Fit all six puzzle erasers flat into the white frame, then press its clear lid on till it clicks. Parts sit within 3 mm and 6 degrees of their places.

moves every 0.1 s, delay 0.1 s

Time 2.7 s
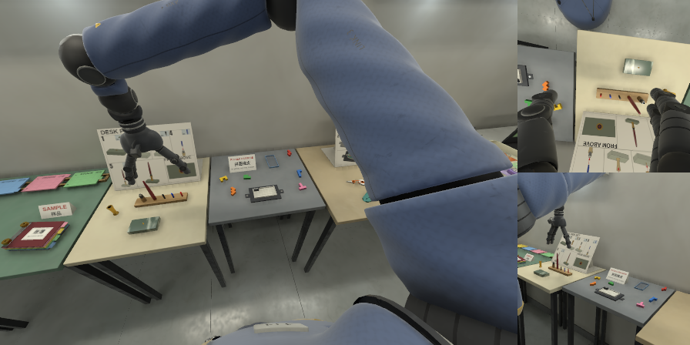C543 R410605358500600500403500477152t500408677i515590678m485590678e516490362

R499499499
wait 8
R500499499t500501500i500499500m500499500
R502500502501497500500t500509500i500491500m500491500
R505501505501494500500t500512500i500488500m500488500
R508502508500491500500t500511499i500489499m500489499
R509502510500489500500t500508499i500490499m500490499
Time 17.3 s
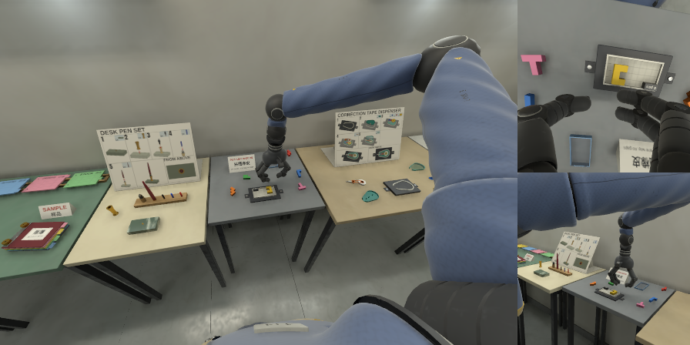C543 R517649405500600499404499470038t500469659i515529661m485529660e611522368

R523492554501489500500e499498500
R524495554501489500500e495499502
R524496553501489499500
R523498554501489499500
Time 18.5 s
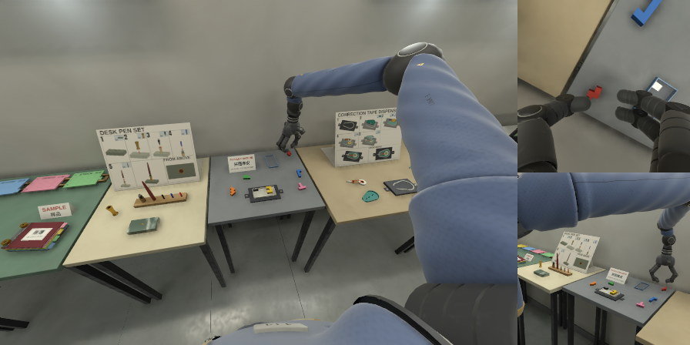C543 R542651462499600499424499436038t500469659i515529660m485529660e598527373

hold
R499498499501500499500
hold
R499500499t500506500i500495500m500495500
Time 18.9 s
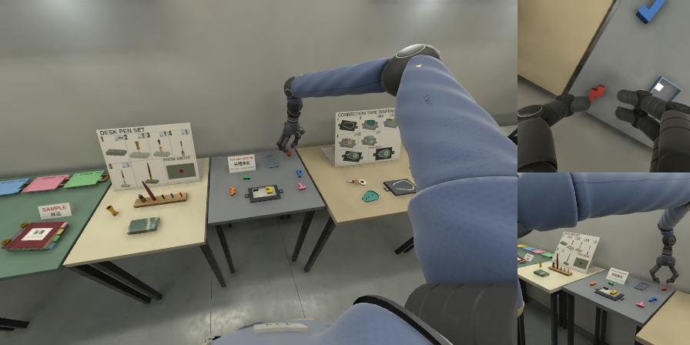C543 R542651463500600500424500435038t500469659i515529660m485529660e598527374

R499507500t500512500i500489500m500488500
R500514501t500503499i500498499m500498499
R500518501t500500499i500497500m500498500
R500516501t500501500i500495500m500495500
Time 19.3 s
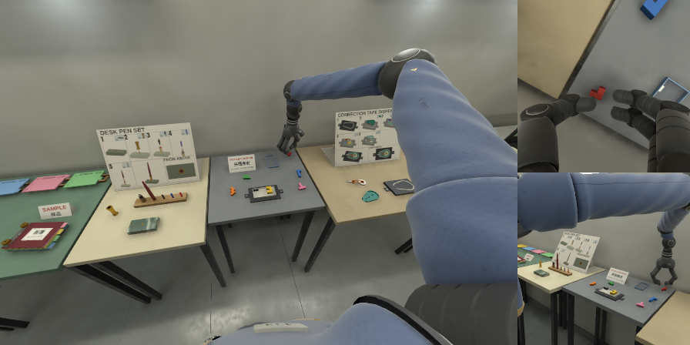C543 R542655463500600500424500435024t500476658i515523660m485523660e597530374

R500513500t500502500i500495500m500495500
R500509500t500504501i500496500m500495500
R499504499t500504500
R499501499t500501499i500498499m500499499
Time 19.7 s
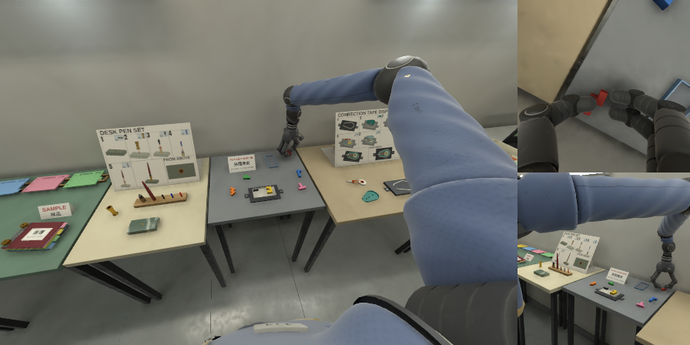C543 R543661464500600500424500435018t500478659i515518660m485518660e596534375

Rt500502498i500496498m500497498
R500500498t500503498i500495498m500496498
R498499496i500497499m500496499
R496498494i500497500
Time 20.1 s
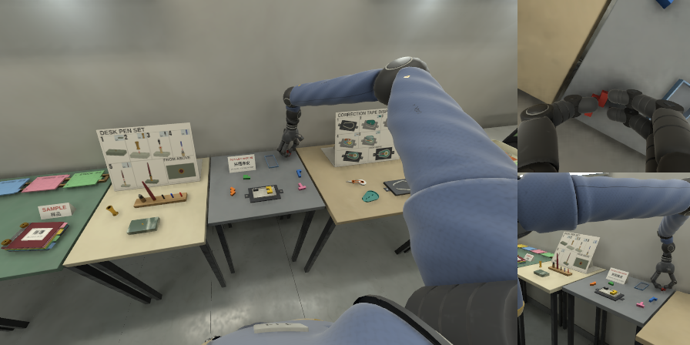C543 R542662463500600500424500435010t500482657i515514659m485515658e596534375

R493498491t500499503i500504502m500503502
R492498488t500499502
R493499489i500504501
R495499491
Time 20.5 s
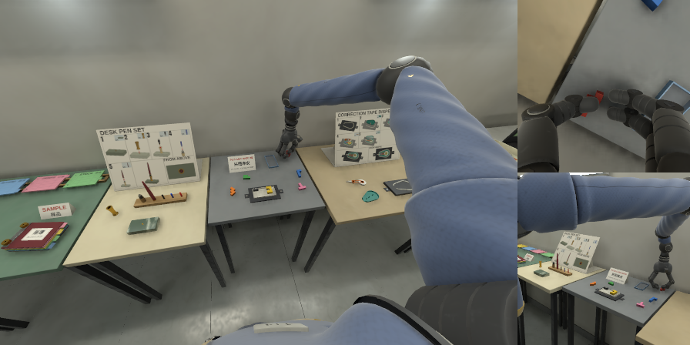C543 R540661460500600500424500435013t500481658i515517660m485517660e597534375

R497495495t500499501
R498492498
R499492499
R499495499
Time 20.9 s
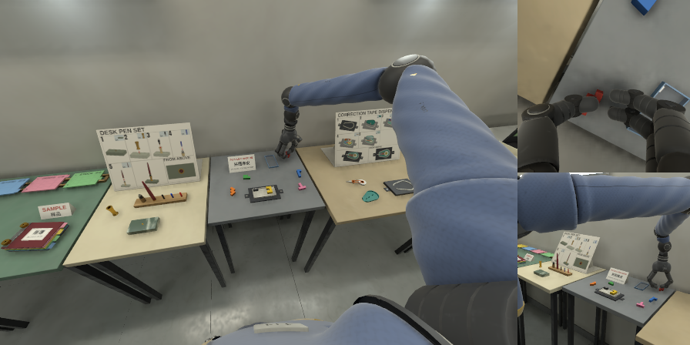C543 R539660459500600500424500435014t500481659i515518660m485517660e598533374

hold
hold
R499492499t500496500i500504500m500504500
R499485499500502500500t500491500i500509500m500510500
R500476502500507500500e496492500
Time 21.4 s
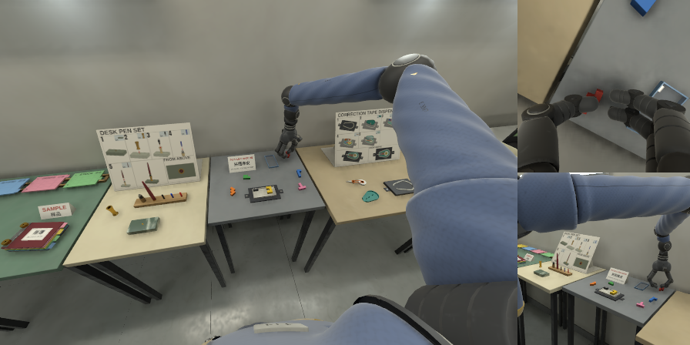C543 R539659459500600500424500435016t500480659i515518660m485518660e598532374

R501475504500513500500i500506500e494493501
R501481507500518500500
R501492508500519500500
R501500506500515500500
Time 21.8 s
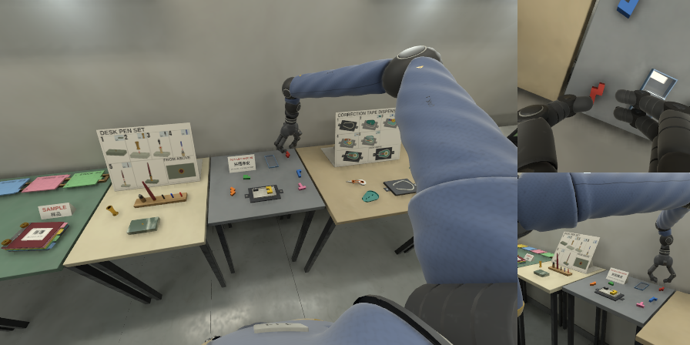C543 R539650461500600500414500449032t500472659i515527660m485527660e598529374

R500502503500510500500
hold
hold
hold
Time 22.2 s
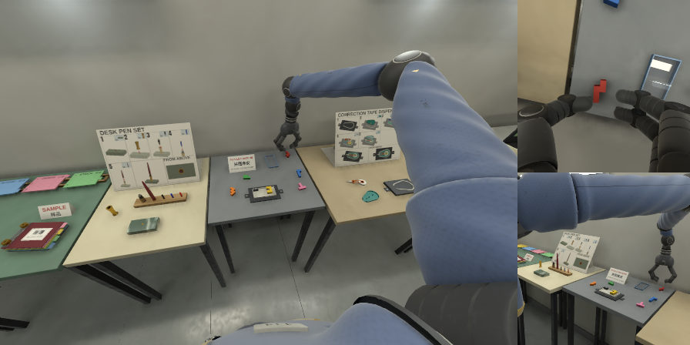C543 R540651463500600500407500464033t500471659i515527660m485527660e597531374

R500499499
R500501500
R502508502
R504516504
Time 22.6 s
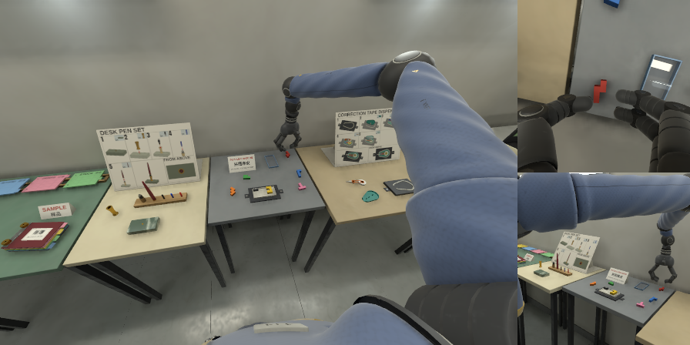C543 R540651463500600500407500463033t500471659i515527660m485527660e597531374

R503521503
R501521501
R500516498
R500508498
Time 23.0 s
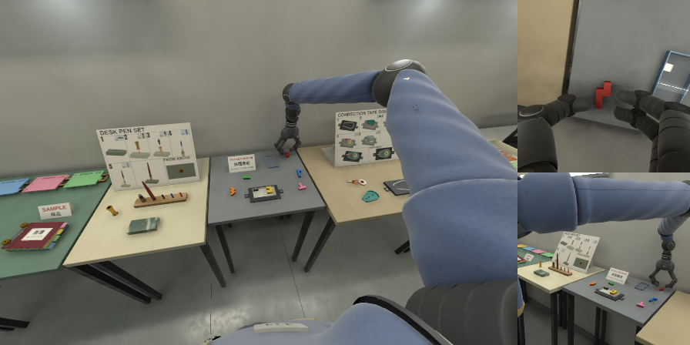C543 R541660464500600500407500463033t500471659i515527660m485527660e596537376

R499502499
R499500499
hold
Rt500506500i500496500m500495500
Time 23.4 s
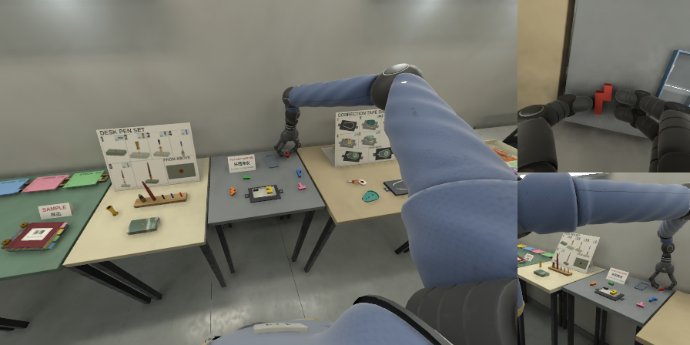C543 R541663464500600500407500463033t500471659i515527660m485527660e596538376

Rt500507500i500495500
Ri500495500m500495500
Ri500495500m500495500
Rt500502500i500495500m500495500
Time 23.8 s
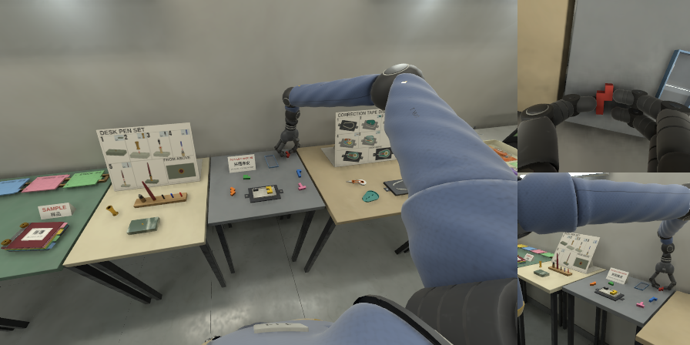C543 R541663464500600500407500463022t500478659i515522660m485522660e596538376

Ri500495500m500495500
Rt500497500i500500499m500495500
Rt500497499i500501499m500495499
Rm500495499
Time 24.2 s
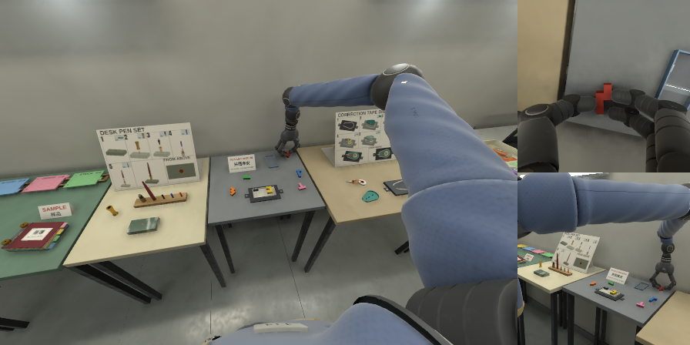C543 R541663464500600500407500463019t500476659i515520660m485516660e596538376

Rm500495500
Rm500495500
Rm500495500
Rt500502500m500498500
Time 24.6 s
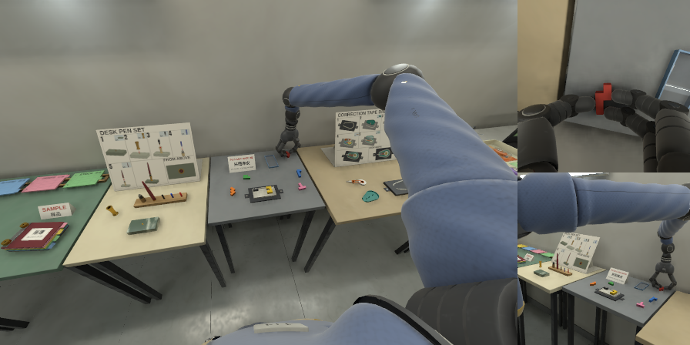C543 R541663464500600500407500463018t500476658i515521660m485511660e596538376

Rt500504499i500498499m500500499
Rt500505500i500497500m500498500
Rt500506500i500496500
Rt500501500i500500501m500500501
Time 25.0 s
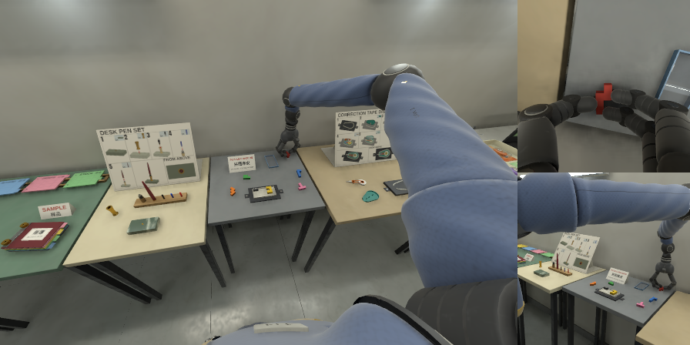C543 R541663464500600500407500463013t500479658i515520660m485509660e596538376

Rt500502499i500499499m500499499
Rt500502498i500498498
Rt500504499i500497499m500497499
Rt500504499m500497499
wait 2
R499493497500499500500
